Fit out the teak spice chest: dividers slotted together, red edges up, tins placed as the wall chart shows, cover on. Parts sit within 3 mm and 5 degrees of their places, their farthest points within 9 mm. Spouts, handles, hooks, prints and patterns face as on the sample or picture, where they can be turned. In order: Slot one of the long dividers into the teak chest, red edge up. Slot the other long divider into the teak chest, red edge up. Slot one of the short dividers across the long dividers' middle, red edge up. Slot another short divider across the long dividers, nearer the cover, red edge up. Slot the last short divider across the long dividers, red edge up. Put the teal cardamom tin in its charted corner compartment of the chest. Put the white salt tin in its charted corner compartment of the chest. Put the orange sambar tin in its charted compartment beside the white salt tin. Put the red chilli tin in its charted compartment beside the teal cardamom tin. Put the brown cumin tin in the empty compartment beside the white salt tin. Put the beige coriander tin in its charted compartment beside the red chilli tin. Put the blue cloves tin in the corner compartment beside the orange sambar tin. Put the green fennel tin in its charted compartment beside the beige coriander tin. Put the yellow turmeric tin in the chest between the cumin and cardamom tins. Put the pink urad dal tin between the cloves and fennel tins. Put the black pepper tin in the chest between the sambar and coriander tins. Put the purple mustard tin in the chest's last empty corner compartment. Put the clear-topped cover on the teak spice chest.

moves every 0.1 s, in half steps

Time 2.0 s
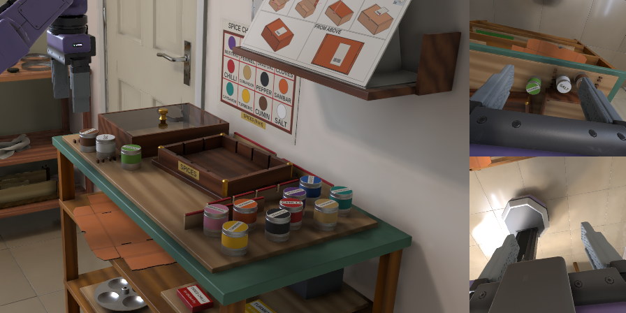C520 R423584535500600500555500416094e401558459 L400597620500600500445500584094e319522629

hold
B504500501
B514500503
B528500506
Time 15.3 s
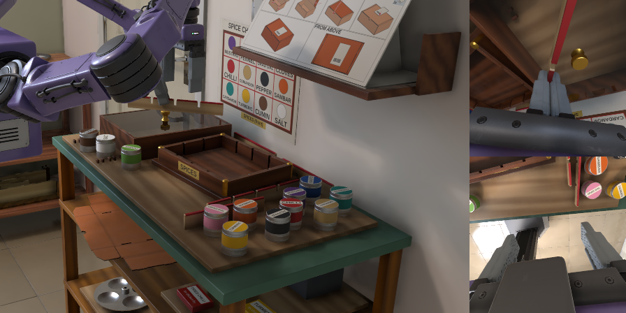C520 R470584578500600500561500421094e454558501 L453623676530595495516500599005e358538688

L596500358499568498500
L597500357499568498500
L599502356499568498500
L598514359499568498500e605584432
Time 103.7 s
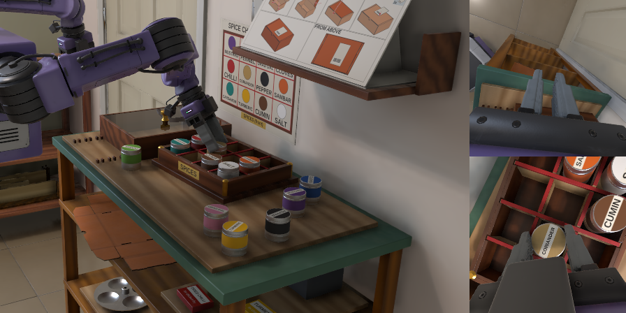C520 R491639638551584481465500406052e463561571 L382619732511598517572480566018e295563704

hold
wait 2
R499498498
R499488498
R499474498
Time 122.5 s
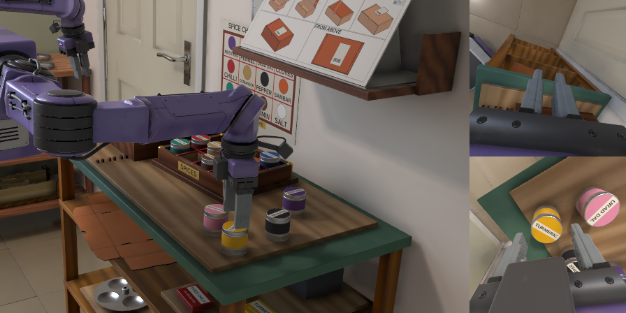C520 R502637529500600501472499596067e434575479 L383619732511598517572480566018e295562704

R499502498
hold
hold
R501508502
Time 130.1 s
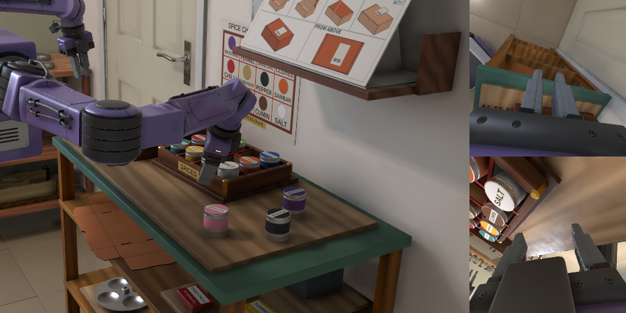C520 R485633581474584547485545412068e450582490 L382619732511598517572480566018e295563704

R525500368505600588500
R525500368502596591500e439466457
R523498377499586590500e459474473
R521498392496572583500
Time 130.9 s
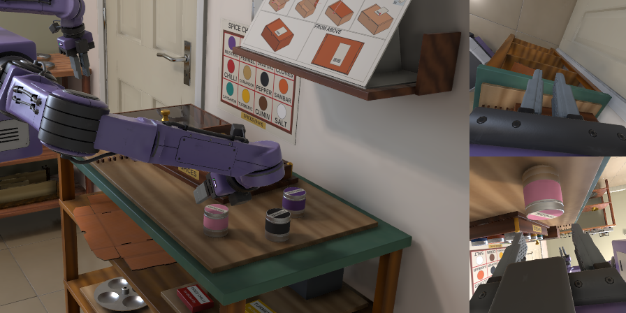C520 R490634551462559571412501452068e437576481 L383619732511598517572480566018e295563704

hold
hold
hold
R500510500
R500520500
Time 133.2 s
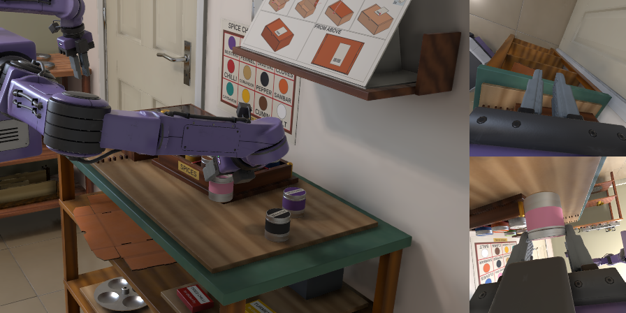C520 R493624560465559572410500456049e439576481 L382619732511598518572480566018e295562704

R535480649500516500500
R538492661502518499500
R539496667502518499500
R540498671502520499500
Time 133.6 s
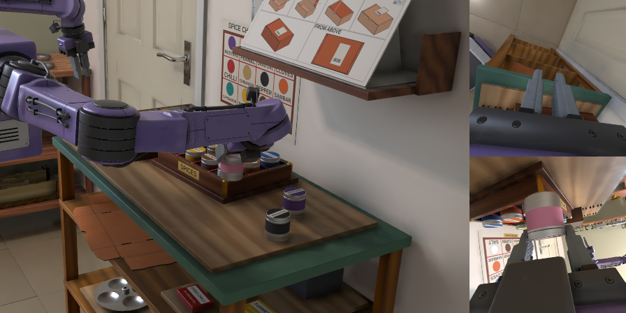C520 R499622585471559575407500464049e449582489 L383619732511598518572480566018e295562704

R541498672502520499500
R541500672500520500500e573540598
R541500672500520500500e569540607
R540500671500520500500e564534616
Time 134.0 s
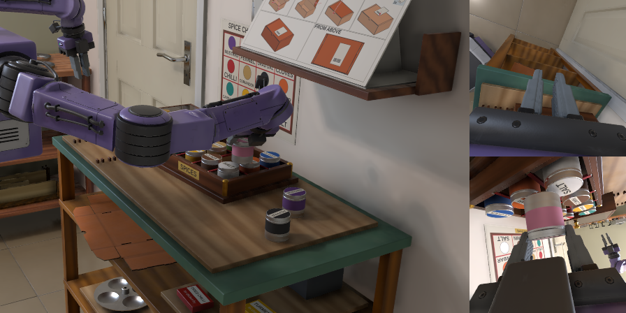C520 R505622611478559578404499473049e461588503 L383619732511598518572480566018e295562704

R537500663502520499500e552530615
R535500649501518497500
R528504624501514497500
R523510593501512497500
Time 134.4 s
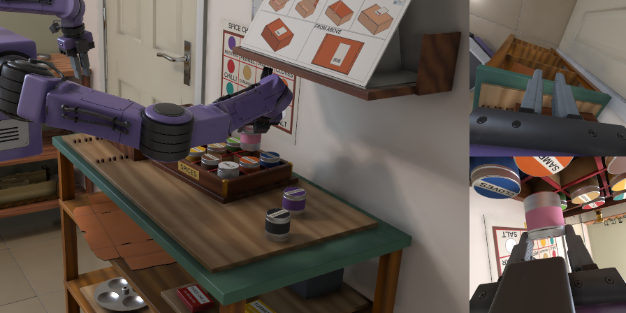C520 R511622634485559579402500481049e468591521 L383619732511598518572480566018e295562704

R514520560
R509524529
R505520511500502500500
hold
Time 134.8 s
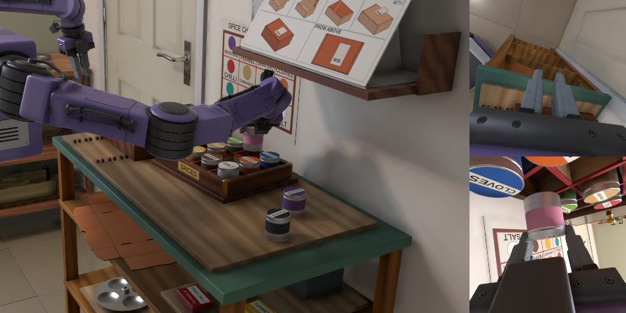C520 R512625639487559580401500484049e470592527 L383619732511598517572480566018e295562704

hold
hold
hold
R497512499
R497522499
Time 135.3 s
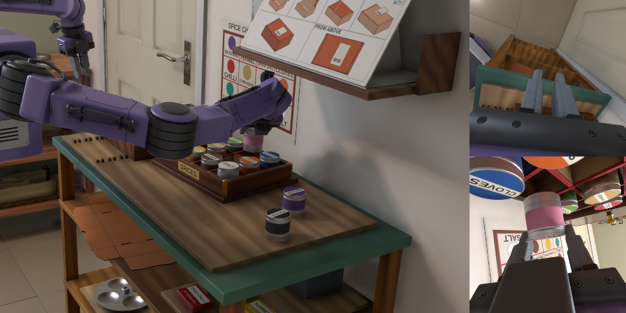C520 R512626639487559580401500484049e470593527 L383619732511598517572480566018e295562704

R497540499
R500548500
R500554500
R500550500e495526504
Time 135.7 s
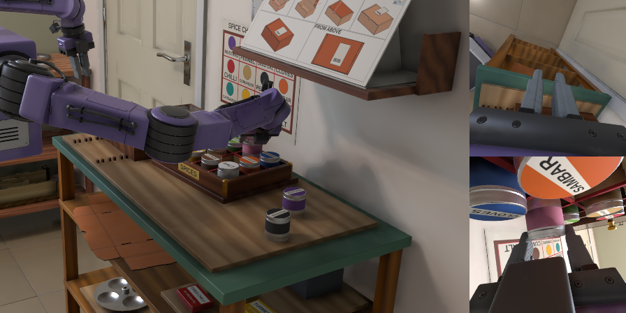C520 R512633639487559580401500484049e469595528 L383619732511598517572480566018e295562704

R500538500e497520503
R500526500
R500514500
hold
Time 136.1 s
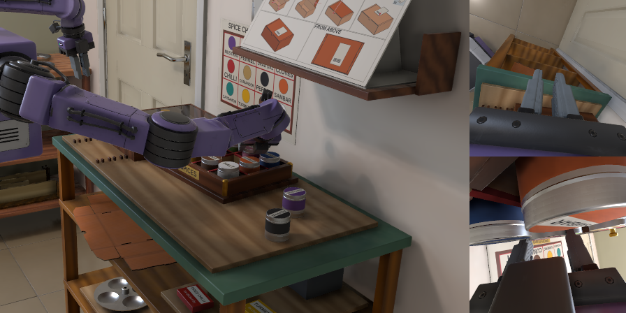C520 R512638639487559580401500484049e469597528 L383619732511598518572480566018e295563704

hold
hold
R499502498500500500514
hold
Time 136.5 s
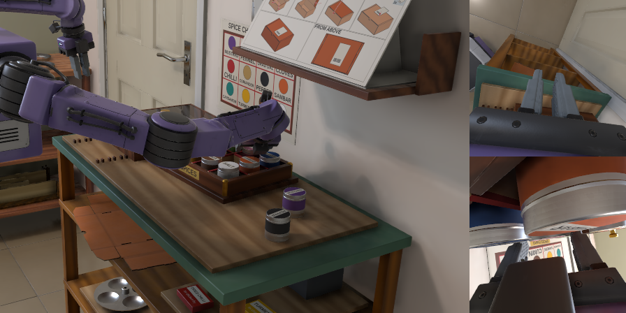C520 R512638639487559580401500484063e469597528 L383619732511598517572480566018e295563704

hold
R500500500
R500494500
R500484500
R500464496499498498500
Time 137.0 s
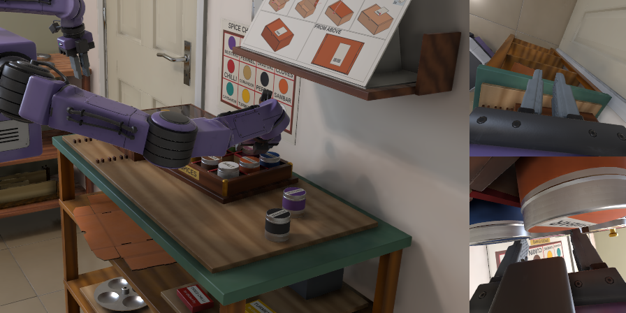C520 R512637639487559580401500484063e469597528 L383619732511598517572480566018e295563704

R500444487500496496500
R503436468500490487500
R508446441502482475500
R513464408501474460505e483486433
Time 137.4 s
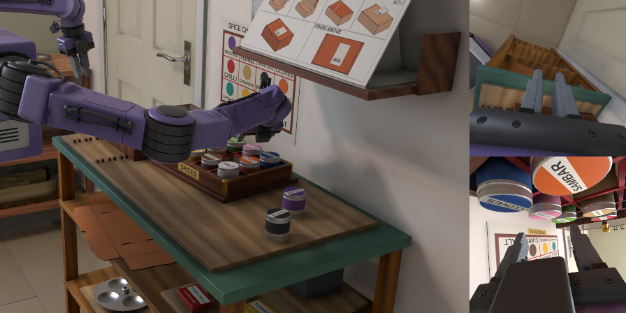C520 R513628634487559579403508478063e469593524 L382619732511598517572480566018e295563704

R519482377499466445500e472490414
R522492356494462434500
R525496342487460427500
R524498335478458422500
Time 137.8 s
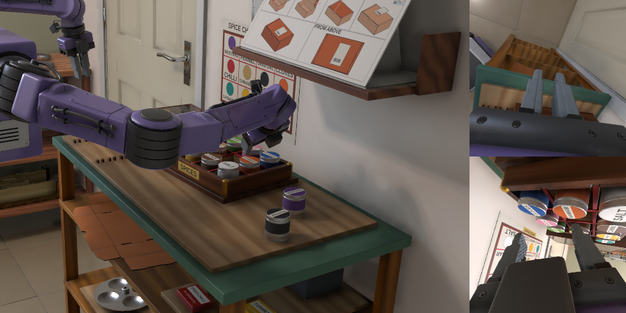C520 R516627612494565575417539460068e464591510 L383619732511598517572480566018e295562704

R523500333470460419500
R523500333460460417500
R523502333449460418500
R525500333437460419500
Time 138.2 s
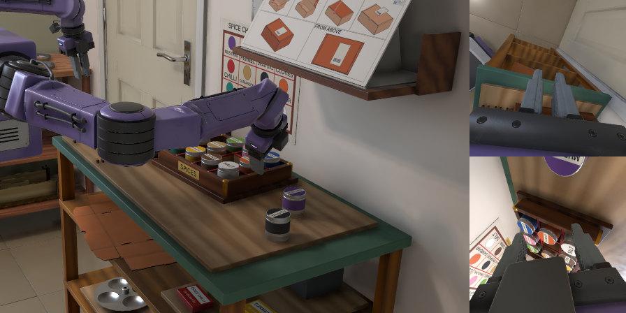C520 R519627586512579560451557435068e455584495 L383619732511598517572480566018e295562704

R525500333426462419500
R526504334415466424500
R524508340409468430500
R522518356408474438500e457478469
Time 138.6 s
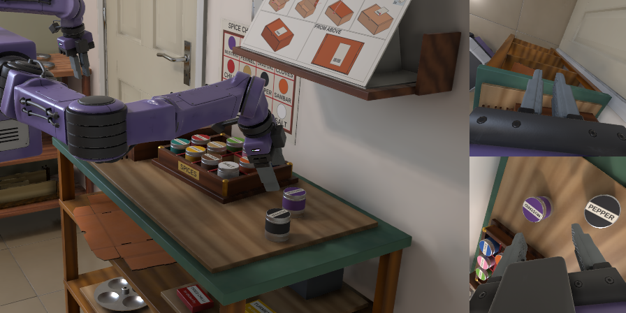C520 R523628561538588527485535407068e445579486 L382619732511598517572480566018e295562704

R519534377417480452500e471480480
R516542409434488466500
R511542442455492479500
R506530471475496487500
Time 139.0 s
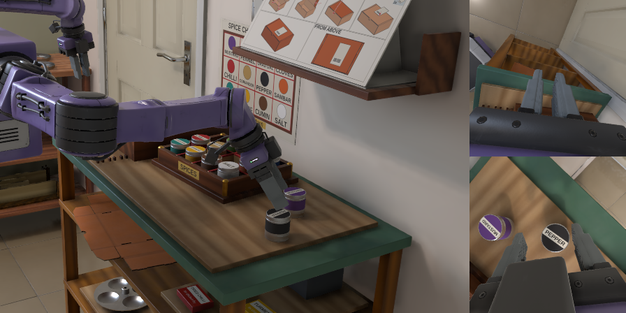C520 R525634547553585501496503400068e442577483 L383619732511598517572480566018e295563704

R502518486
hold
hold
hold
hold
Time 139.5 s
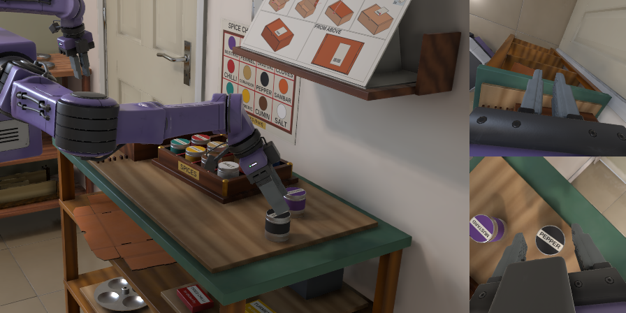C520 R525635546555584498497500400068e442577483 L383619732511598517572480566018e295563704

R500510500
R500520500
R500532500
R500538500
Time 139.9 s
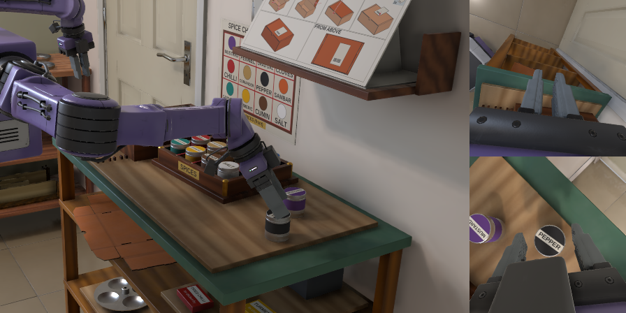C520 R526638546555584498497500400068e442577484 L383619732511598517572480566018e295563704

R500534500
R499526498
hold
R499508498500500500472
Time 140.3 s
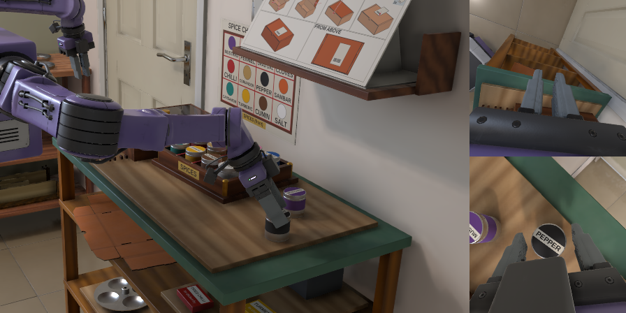C520 R525642546555584498497500400068e443578484 L383619732511598517572480566018e295563704

R500502500
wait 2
R500498500
R500490500
R500474500
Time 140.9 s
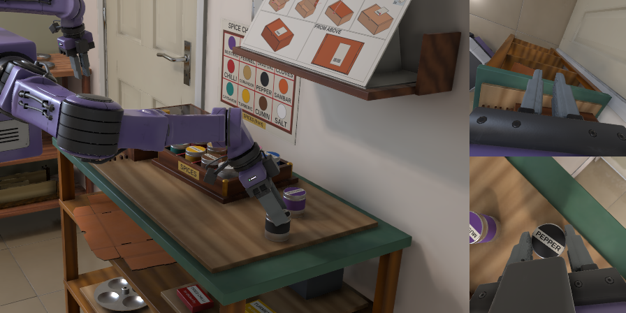C520 R525642546554584498497500400049e443578484 L383619732511598517572480566018e295563704

R499446503
R497420508500496500500
R490402526500488500500
R486400550500474500500
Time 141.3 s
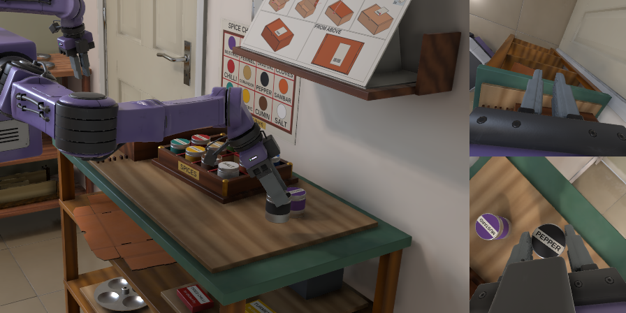C520 R525630548554584500500500400049e442577483 L383619732511598518572480566018e295563704

R475420584500456500500
R466444614500440500500
R458470640500428500500
R452484656500420500500
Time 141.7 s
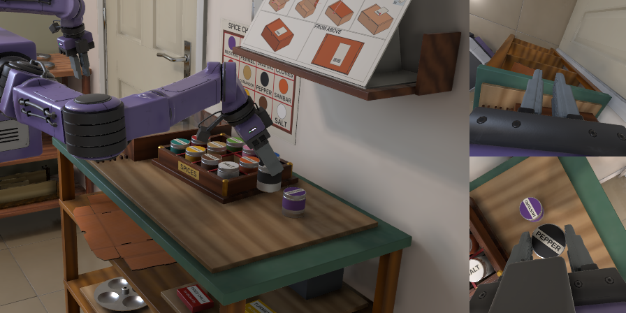C520 R520621565552584516531500405049e444578485 L383619732511598518572480566018e295563704

R449494664500414500500
R446498667500412500500
R446498667502410499500
R446498667502412499500e565536580
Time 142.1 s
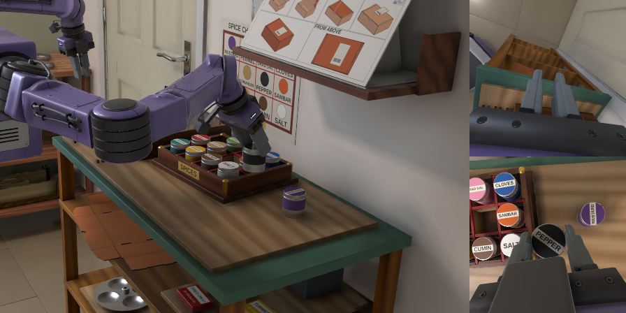C520 R512621591538584538571500429049e453582493 L383619732511598518572480566018e295563704

R446498665502412499500e566540593
R445500664502414499500e564544603
R448500651502420499500e556536604
R455504633502428499500e546532600
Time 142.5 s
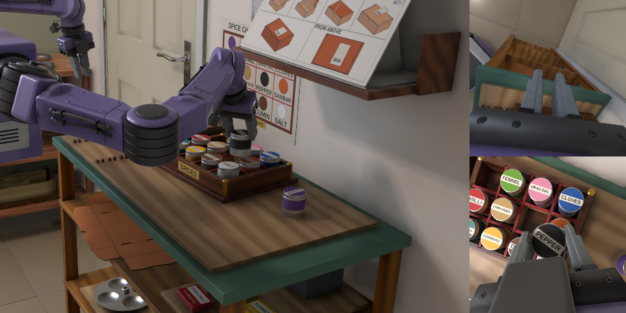C520 R504621616518584551595500468049e463589508 L383619732511598518572480566018e295563704

R465512602502444499500e533530586
R475524571500460500500e519526562
R483532541
R491530519
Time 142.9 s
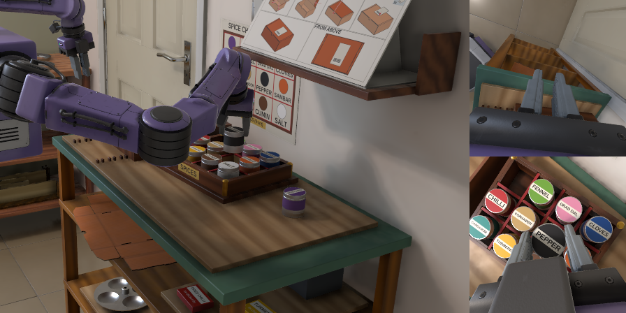C520 R500625627506584554599500489049e468593520 L383619732511598517572480566018e295562704

R496522506
hold
hold
hold
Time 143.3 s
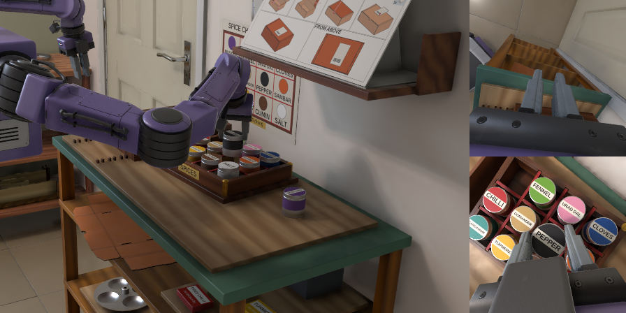C520 R500627628506584554599500489049e468594520 L383619732511598517572480566018e295562704

hold
R500510500
R500520500
R500538500500498500500
R500548500
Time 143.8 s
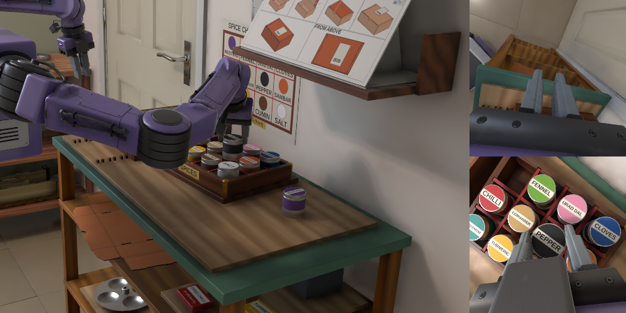C520 R500630628506584554599500490049e468594520 L383619732511598517572480566018e295562704

R499552498
R499550498
R499538498
R500526500
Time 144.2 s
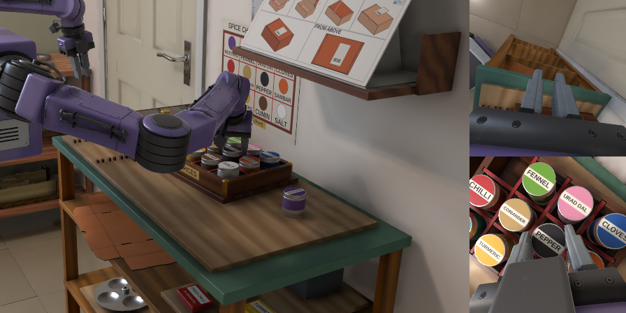C520 R500638628505584554600500490049e467596520 L383619732511598517572480566018e295562704

R500514500
R500506500
hold
hold
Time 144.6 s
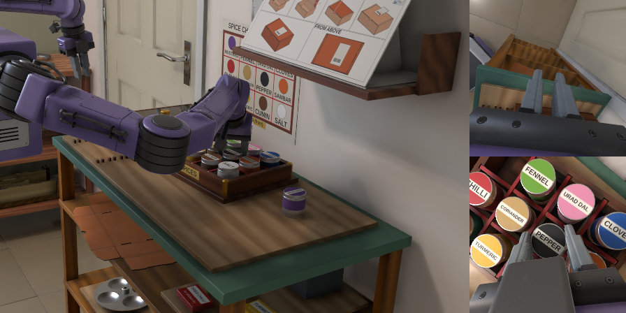C520 R500639628506584554600500490049e467597520 L383619732511598517572480566018e295562704

R500500500501500502512
hold
hold
R500500500500500500500
R500498500
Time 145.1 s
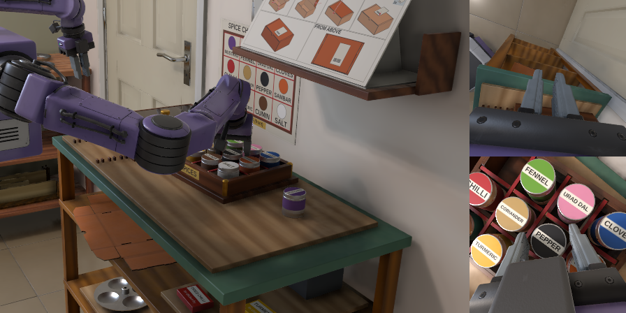C520 R500639628505584554600500490061e467597520 L383619732511598517572480566018e295562704

R500486500
R499474498e501500502
R502466495
R509466485500500500507
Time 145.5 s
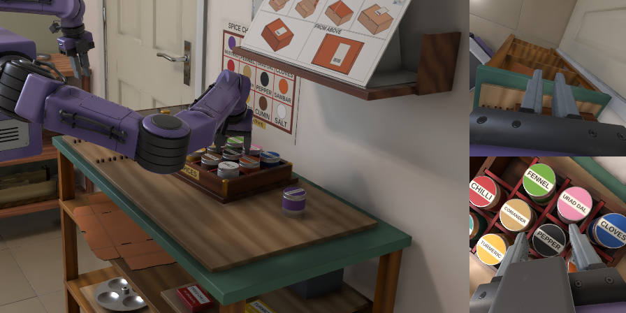C520 R500636627505584554600500490061e467596520 L383619732511598517572480566018e295562704

R524476465500502500500
R543486439
R564496409500504500500
R583498383500504500500e475480436
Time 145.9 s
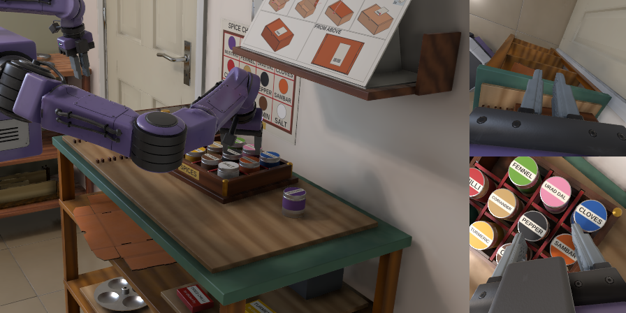C520 R507633618506584554599500489068e466594515 L383619732511598517572480566018e295562704

R594500365500506500500e469482433
R601500355500506500500e470482439
R602498352499506498500e472482447
R599498356499506498500e481484463
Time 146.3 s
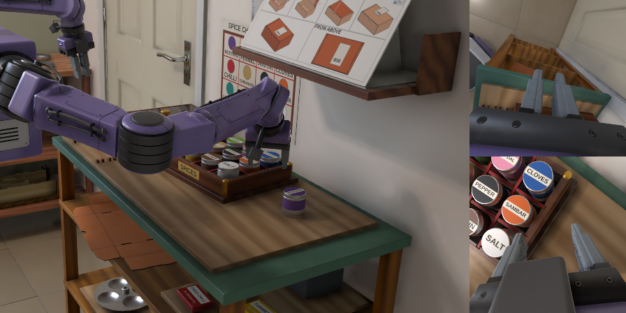C520 R522633596508584554599500486068e461591505 L383619732511598517572480566018e295562704

R588502370500506500500
R576506391
R554514421500504500500
R534520449
